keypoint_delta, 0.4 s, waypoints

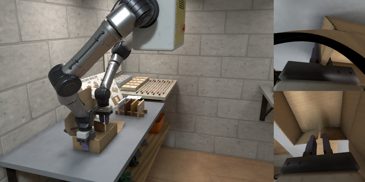R -199 561 1325, 3 100 -2, -95 4 30, 20. L -266 612 1105, 0 100 0, 30 0 95, 9. Base. Camera 639, 0 27 96, 100 1 0

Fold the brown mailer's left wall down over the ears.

R501506501505500499496500501 L501516498499500496502500505
